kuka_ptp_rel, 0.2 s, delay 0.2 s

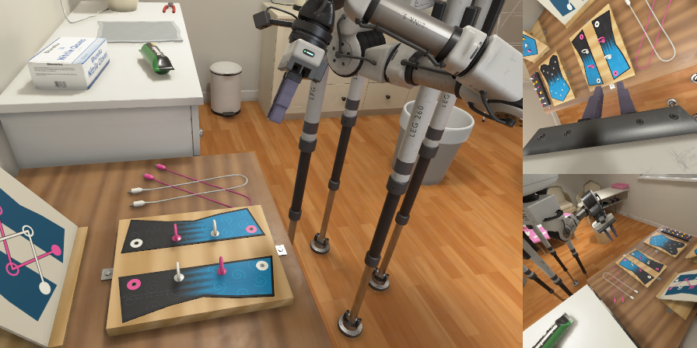R joints -81 91 54 147 85 95 -16, 572 34 234, 48 -4 -87, -67 -65 -34, 26. Torso joints 594. Base. Camera 1027 369 505, -64 -50 -58, -65 76 6

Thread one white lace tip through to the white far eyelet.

PTP_REL {A1 6.62, A2 -0.65, A3 6.55, A4 -2.28, A5 6.56, A6 -2.17, A7 -6.51}
